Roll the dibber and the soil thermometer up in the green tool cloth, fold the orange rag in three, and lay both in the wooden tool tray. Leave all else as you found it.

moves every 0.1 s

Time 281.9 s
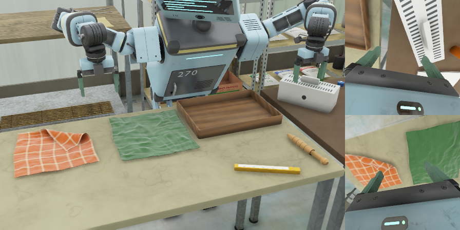C529 R431647557500600500595500530110e391599623 L634652601500600500595500531110e657596674

hold
B501498495
B503492484
B506483468
B509476454
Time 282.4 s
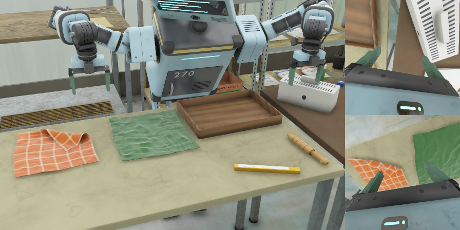C529 R419646560500600500597500524110e386599627 L625652590500600500597500524110e654596665

B510471445
B511469441
B510469441
B509472446
B508477456
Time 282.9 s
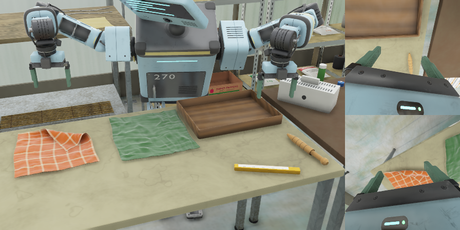C529 R381647574500600500600500502110e363599647 L588651560500600500600500503110e633596626

B506484469
B503493485
hold
hold
hold
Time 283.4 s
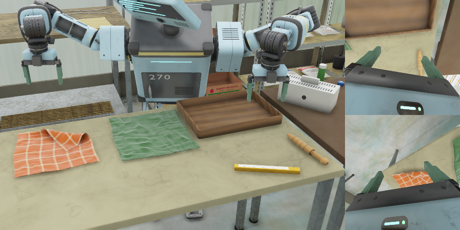C529 R375646578500600500600500498110e358599653 L581652555500600500600500499110e626596617

hold
hold
hold
hold
hold
R499501499499499499500
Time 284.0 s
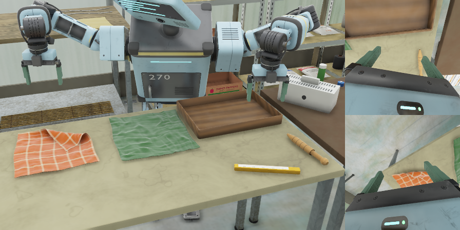C529 R374647578500600500600500499110e358599653 L581652555500600500600500499110e626596617

R497503497499498497500
R495505496498497496500
R494508494498496495500
R493510492497495493500e491522498
R493512490496493492500e489529497
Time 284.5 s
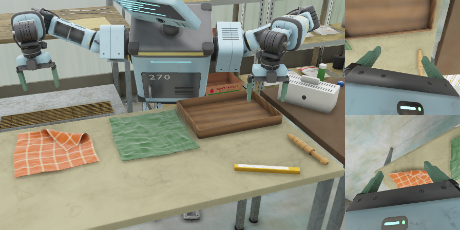C529 R371651575511599495599490506110e355606653 L581652555500600500600500499110e626596617

R494515487495492491500e490530495
R495518484495490491500e491531491
R498520481494488491500e492533486
R502522477493486490500e493535484
R506523473493484490500e495537477
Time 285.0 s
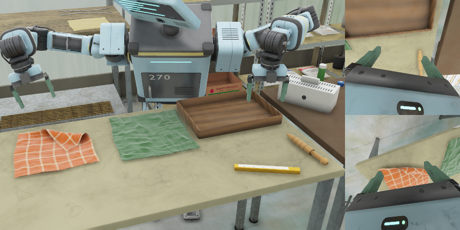C529 R370661565531595489592474531110e350624647 L581651555500600500600500499110e626596617

R511523470492483491500
R516524466492481492500e501534467 Le500500500
R522522463491479494500e505531462
R530520458490476495500e509527454
R535518458490476496500e513522452
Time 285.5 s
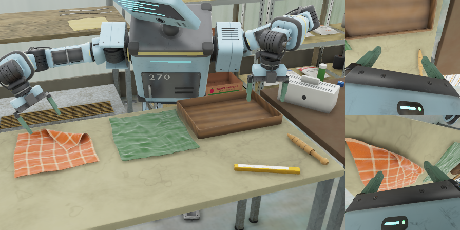C529 R382674545547588490568471567110e351642628 L581652555500600500600500499110e626596617

R538511459490476498500e516514453
R541508461490475500500e519506453
R542504463490475503500e522500454
R542503467492475506500e526496453
R541501472494476509500e527490458
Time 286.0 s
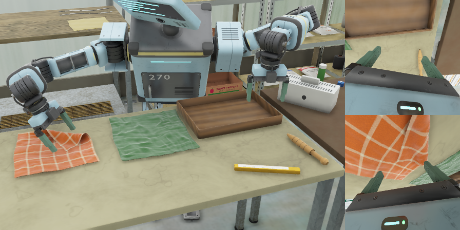C529 R404677524545589499529486595110e363645601 L581652555500600500600500499110e626596617

R538498476494477511500e528484461
R533495479495479512500e528480466
R529492482495481513500e528480470
R525490483495482514500e528478474
R520488485495484513500e526477478
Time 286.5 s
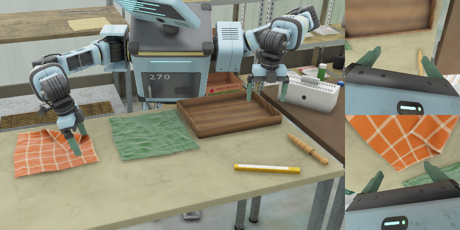C529 R421673513522598504492498600110e378634582 L581652555500600500600500499110e626596617

R516487487496486512500e523479484
R513487489496488511500e520479488
R510488491497491510500e519482489
R507489493497493508500e514485493
R505492495498495506500
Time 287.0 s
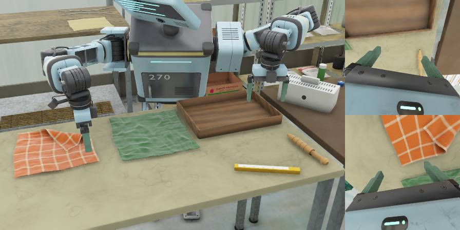C529 R427666508503600501474500597110e389624576 L581651555500600500600500499110e626596617

R503495497499497504500
R501498498
hold
hold
hold
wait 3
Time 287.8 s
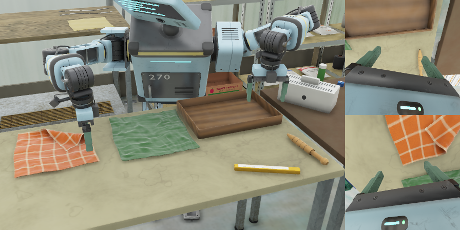C529 R427665508500600500472500596110e391623575 L581652555500600500600500499110e626596617

L502500499499500501500
L505499499
L507499498499499502500e503501506
L509498497498499503500e504502509
L511498497497499504500e506504511
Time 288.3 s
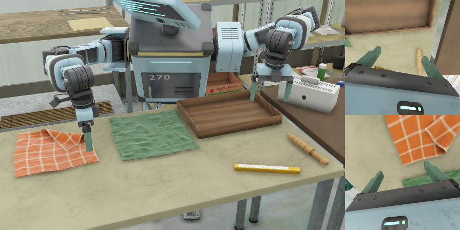C529 R427666508500600500472500596110e391623575 L584651554496600497600504500110e628597620

L513498497497499505500e507505512
L514498496496499506500e508507513
L516499495495499506500e509510514
L518500494494499506500e509511515
L519500494494499507500e510513516
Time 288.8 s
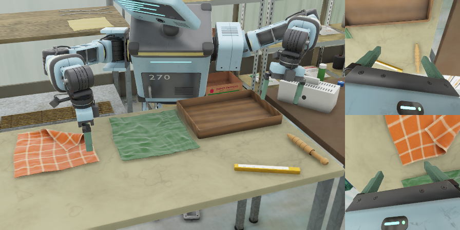C529 R427666508500600500472500596110e391623575 L593650551484598488599516501110e633602627

L520501494493499508500e510515516
L521502493492499509500e510517517
L521504493492500509500e510521515
L520506492491500509500e509522514
L518507490490501509500e509526513
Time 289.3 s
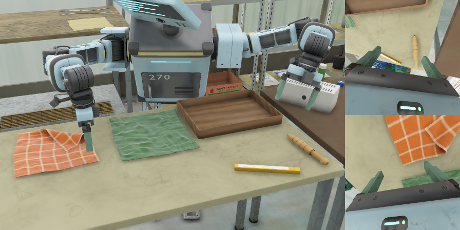C529 R427666508500600500472500596110e391623575 L604652547468591473594533497110e638612636

L516509489490501509500e508528510
L514511487489502509500e507530508
L511513485488503509500e505529503
L508515483488503509500e504532500
L503516480488503509500e503533496
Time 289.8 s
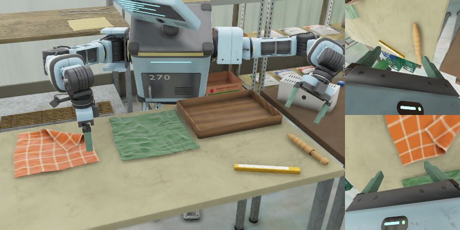C529 R427665508500600500472500596110e391623575 L610659539451575457587547484110e641629639

L498515477487504508500e501533491
L493517475487505507500e499532489
L487515471486506506500e496531482
L481514469486507504500e494529477
L476513467486507503500e492525474
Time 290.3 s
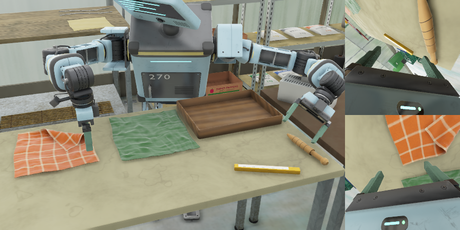C529 R427665508501600500472500596110e391622575 L605666524438557446578550463110e640646630

L470511466486507503500e491520472
R503499500 L503501500500500500500
hold
L501502499
hold
hold
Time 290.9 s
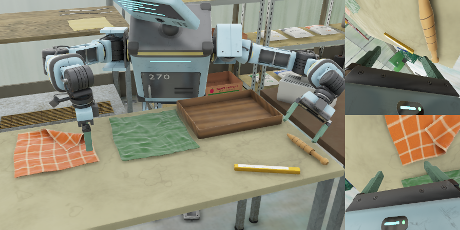C529 R427665508501600500472500596110e391623575 L605665525439558446579549463110e640647630

L502499500500500500500
L502496500
R501499499 L502493501
L501493502
hold
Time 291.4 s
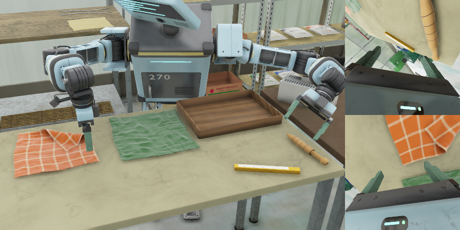C529 R427665508500600500472500596110e391623575 L606663525439558446579549463110e640646630

hold
hold
hold
R500498500 L500498500
R500492500499500500500e501508498 L500492500e498502499
R500483500e504510497 L500484500e497501497
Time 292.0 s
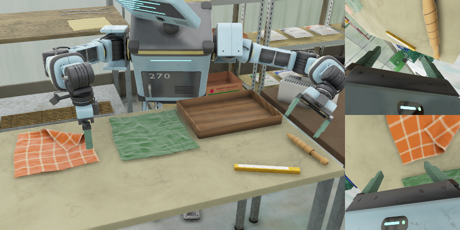C529 R427662508501600500472501596110e392624574 L606660525439558446579549463110e640646630

R500477500e507505497 L501478500e496500496
R500477500e509500497 L500477500500500500500e495501494
R500479500e507496498 L500479500e495497496
R500483499e506493499 L500483500e496494497
R499484499e506493500 L500485500e496495497
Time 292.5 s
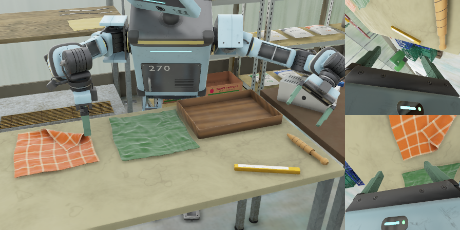C529 R427651508501600500472500596110e396623573 L606648525439557446579549462110e638644627

R500484500e506493500 L500485500e495495496
R500484500e507494500 L500484500e494495495
R500488499e507496500 L500487499e494495496
R500496499e506499500 Le494500497
L500501500
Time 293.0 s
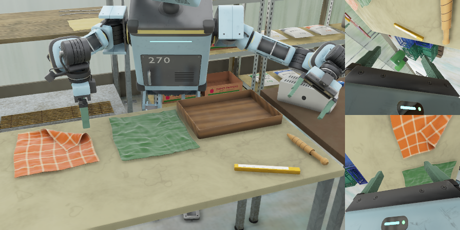C529 R427645508501600500472500596110e399620573 L606642525439557446579549462110e635642625

hold
hold
hold
hold
Le503494502
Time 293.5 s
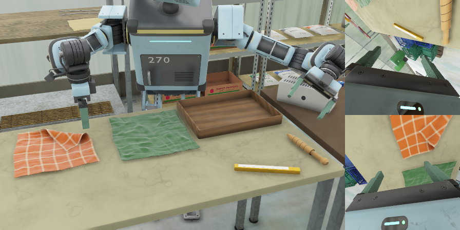C529 R427645508501600500472500596110e399620573 L606643525439558446579549462110e634643625

Le507484506
Le509477508
Le508477507
L499499500e506480506
Le505481505
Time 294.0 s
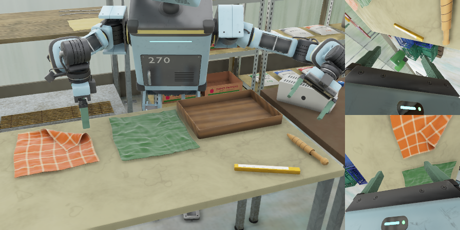C529 R427645508500600500472500596110e399620573 L606643525439558446579549463110e638633629

Le504483504
Le503486504
R500500500 Le502489502
Le501491500
hold
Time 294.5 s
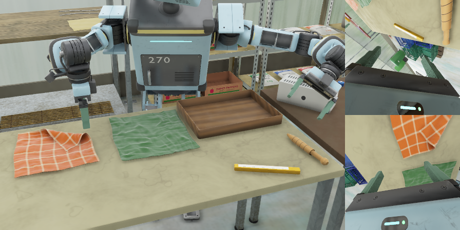C529 R427645507500600500472500596110e399620573 L606642525438557446579549463110e640626630

hold
hold
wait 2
L499502499500501499500
L497506497499503498500e499501494
L494511494499506497500e497504490
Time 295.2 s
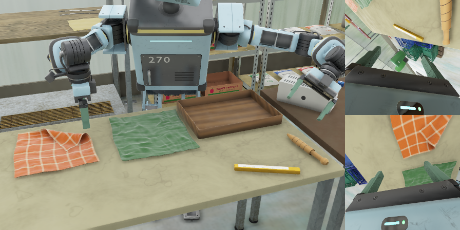C529 R427645508500600500472500596110e399620573 L605644524438558447579548461110e639626629

L490516491498509495500e495507483
L485521488497512493500e492511477
L480524485496515491500e489512472
L476525483496518489500e486509468
L471526482495521487500e482509462
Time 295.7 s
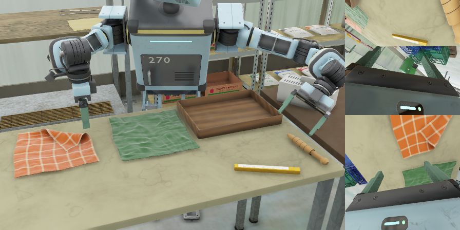C529 R427645507500600500472500596110e399620573 L596655517435564459572534439110e634631616

L466525482494524485500e478507459
L463523482494527483500e474500456
L463519482494528482500e471494456
L465514483495529481500e467489456
L470510485496529479500e465483459
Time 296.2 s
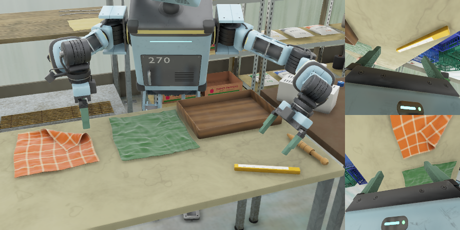C529 R427645507500600500472500596110e399620573 L577667507444581483538507408110e619630592

L477504486497526478500e465478463
L487499487499522478500e465477469
L496494489500517478500e469474476
L503489490500512479500e473474481
L507486492501509482500e476477486
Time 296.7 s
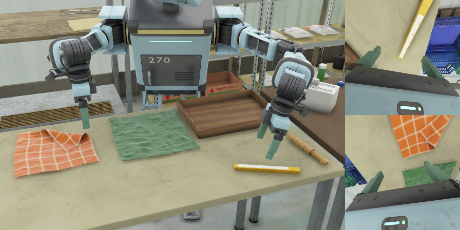C529 R427645507500600500472500596110e399620573 L571665501478597498500498400110e601617577

L508484494501507484500e479478488
L508485494501505487500
L507487496500503490500
L505491497500501494500
L502496499500501497500
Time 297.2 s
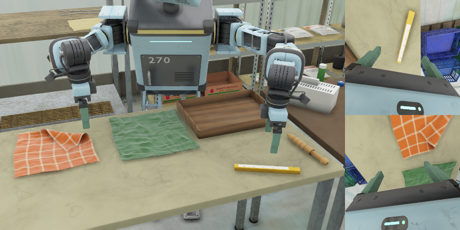C529 R427645507500600500472500596110e399620573 L575658498499600500492500400110e593609573

hold
L500500500
hold
hold
L499510499500500500460
L499521499500500500460
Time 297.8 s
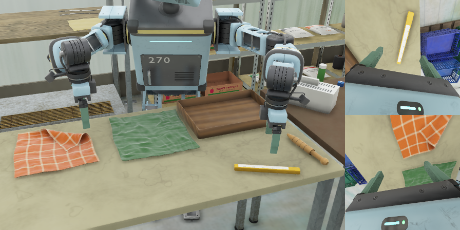C529 R427645508500600500472500596110e399620573 L575661498500600500491500400092e592610572

L499533498500500500460e500514500
L499540497500500500460e497516499
L498541498500500500471
L498537498
L499530499
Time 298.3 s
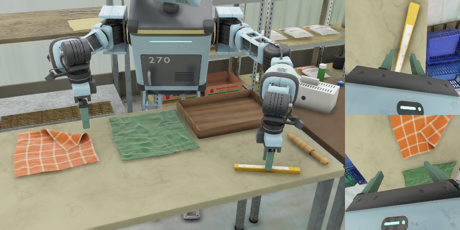C529 R427645507500600500472500596110e399620573 L574681497500600500491500400042e591619571

L500523500
L500516500
L500511500
L500506500
hold
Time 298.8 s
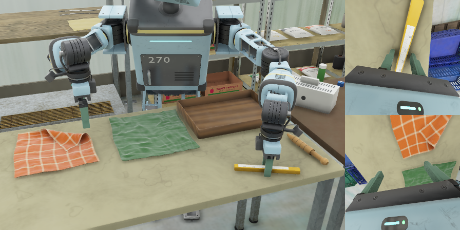C529 R427645508500600500472500596110e399620573 L574686496500600500491500400042e590623571

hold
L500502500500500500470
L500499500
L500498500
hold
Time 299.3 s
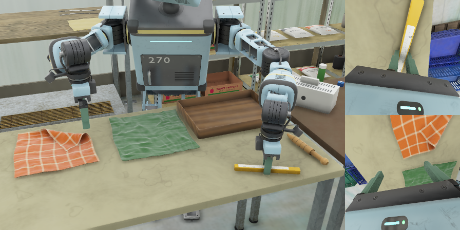C529 R427645507500600500472500596110e399620573 L574686496500600500491500400019e590623571

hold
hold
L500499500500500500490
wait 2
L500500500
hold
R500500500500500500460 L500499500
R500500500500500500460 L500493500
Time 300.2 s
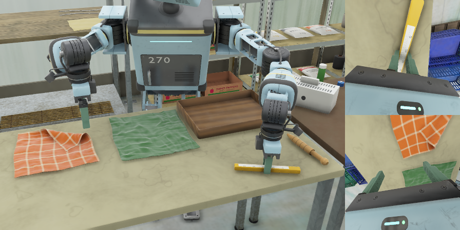C529 R427645507500600500472500596098e399620573 L574685497500600500491500400018e590623571

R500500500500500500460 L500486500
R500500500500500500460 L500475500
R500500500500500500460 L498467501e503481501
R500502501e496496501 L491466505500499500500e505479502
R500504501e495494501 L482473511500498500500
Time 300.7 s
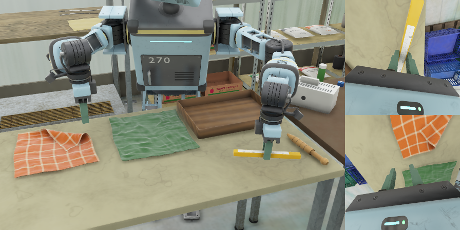C529 R427646508500600500472500596037e399620573 L571670498500600499492499400019e592615572

R500507500e496499502 L471484518500496500500
R500509500e496501502 L462494524500495500500
R500510500e496501502 L455499528501495500500
R500510500e496502502 L454499528501495501500
R500511500e496501502 L453500529500494501500
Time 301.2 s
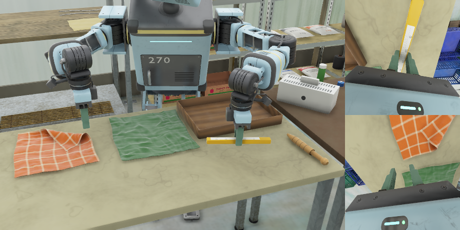C529 R427651508500600500472500596037e397620574 L549668512500600500502500400018e595612574

R500510500e496500502 L454500529500494501500
R501509501e496500502 L454499529500494501500
R501511500e497500501 L453500528501494500500
R500510500e498503501 L454500528501495500500
R500509500 L454500528500495500500
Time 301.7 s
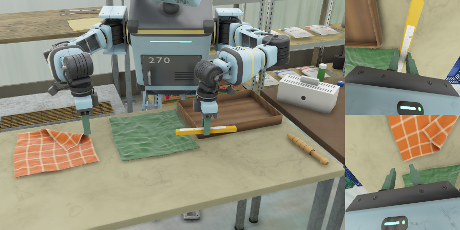C529 R427656508500600500472500596037e395620575 L524668528500600500512500401018e589610571

R500510500 L454500529500494501500
R500511500 L454501530500494501500
R500511500 L454500529500494501500e470495492
R500510500 L454499528501494500500
R500509500 L456499527501495500500
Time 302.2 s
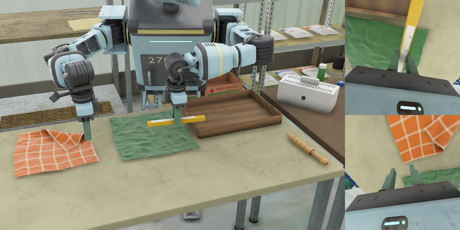C529 R428662508500600500472500596037e395623575 L499668544500600500524500403018e574609567

R500509500 L460500525500495500500
R500507500 L470500519500496501500
R500504500 L481500512500498501500
L491500506
hold
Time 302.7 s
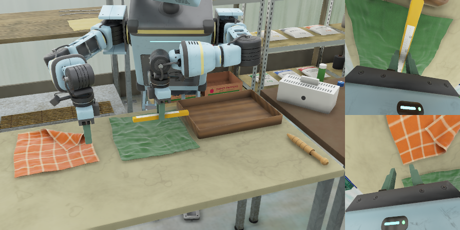C529 R428665508500600500472500596037e394625575 L487668551500600500528500404018e563609565

hold
hold
L496506498500499500500
L491513495
L485521493500499500500
L481526492500499500500e477513499
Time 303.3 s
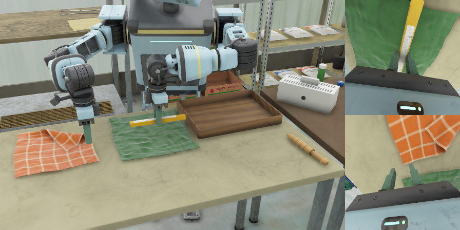C529 R428665508500600500472500596037e394625575 L484673549500600500530500404018e558613565

L483527493e479512500
R500500500 L488523494
L494517497
L498511500
L500505500
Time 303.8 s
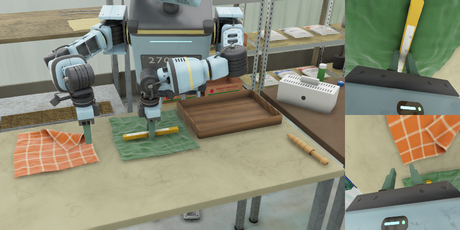C529 R428665508500600500472500596037e394625575 L478685547500600500530500405018e551619565

hold
hold
hold
L500498500500499500537
L500495500
L500486500
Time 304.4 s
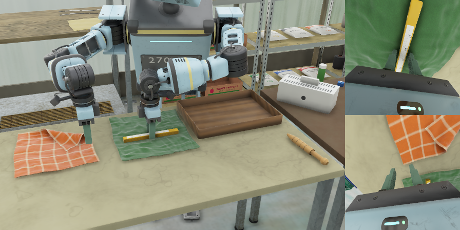C529 R428665508500600500472500596037e394625575 L478684547500600500531500405037e552618565

L501477499
L508473498500497500500
L518475497500494500500
L532482495500489500500e530487500
L544491493500484500500e541490502
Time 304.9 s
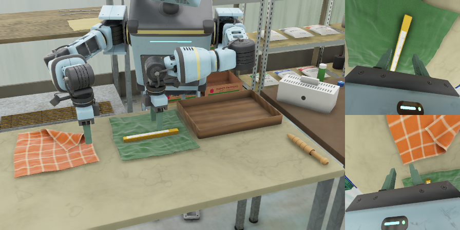C529 R428665508500600500472500596037e394625575 L486672545500600499540500408055e560612565

L551496493501482500500e547493505
L554498492500481500500
L555500492500481499500
L554499491501481499500
L554499491501481500500e544499516
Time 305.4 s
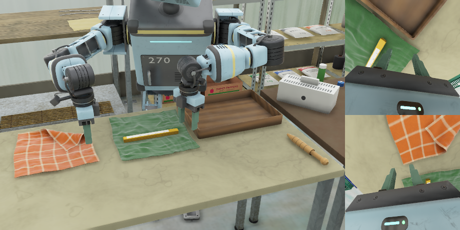C529 R428665508500600500472500596037e394625575 L515670541500600500569500428055e586610570

L554499492500481500500e541496518
L554499492500481499500
L554499491500481499500
L554500491500481500500
L554499492500481500500e530500522
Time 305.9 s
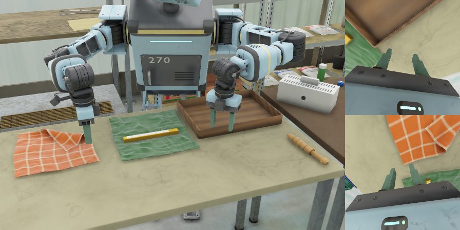C529 R428665508500600500472500596037e394625575 L545670536500600500591500458055e607610581

L554499492500481500500e528497523
L554499492500481500500
L554500492500481499500
L554498491500481499500
L555499492500481500500
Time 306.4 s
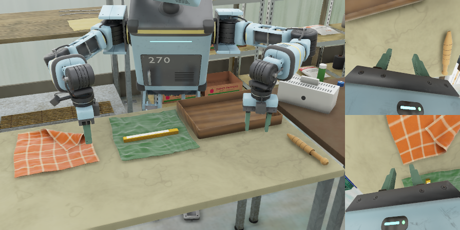C529 R428665508500600500472500596037e394625575 L574669532500600500600500493055e621611593

L554499492500481500500e515500518
L554499492500481499500e511499514
L553499491500481499500e508500511
L552499492500482500500
L547500493500483500500
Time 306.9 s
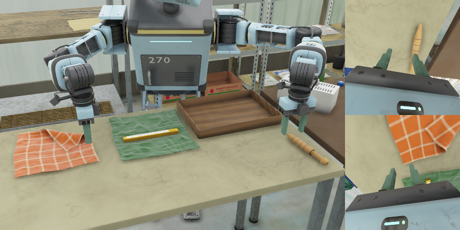C529 R428664508500600500472500596037e394625575 L604669527499600500596501529055e627611601

L536500495500487499500
L523499496500492499500
L510499498
L503500500500499500500
L500500500
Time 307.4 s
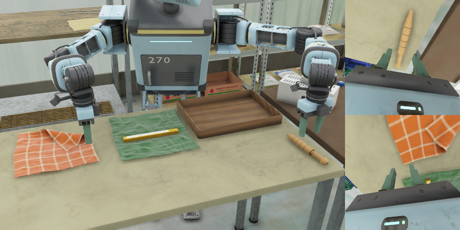C529 R428665508500600500472500596037e394625575 L615668526500600500591500542055e627612601

hold
hold
hold
L500506500500500500490
L500513500
L500522501
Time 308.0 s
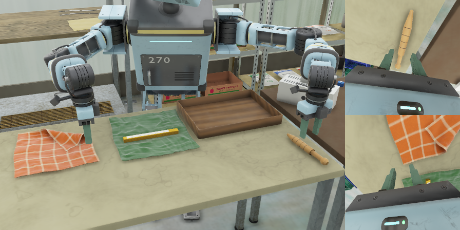C529 R428665508500600500472500596037e394625575 L615671526500600500591500542045e627613601

L500526501500501500500
L500526501e499505498
L500522500
L500515500
L500510500
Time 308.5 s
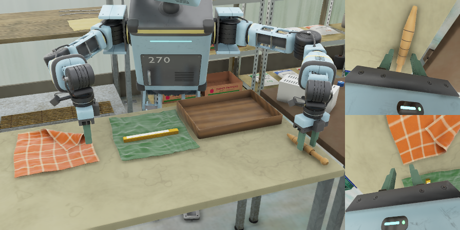C529 R428665508500600500472500596037e394625575 L615684526500600500591500541045e627617601

L500505500
hold
hold
L500501500500500500470
L500502500
